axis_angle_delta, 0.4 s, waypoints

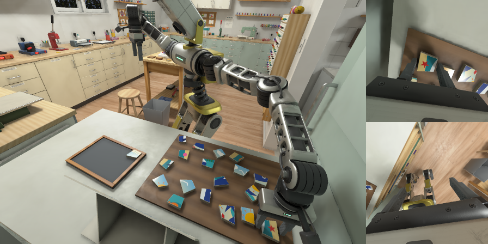R 298 -167 296, 0 0 -100, 0 -100 0, 110. L 200 751 29, 0 0 -100, 72 -69 0, 51. Base. Camera 533 826 510, -40 -73 -55, -89 46 4

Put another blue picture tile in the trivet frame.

right position: 0.0 0.0 0.0
left position: 0.0 -0.1 -0.1; rotation: 0.14 -0.29 -0.95 0.2; gripper: 3.6
base: 0.0 0.0 0.0
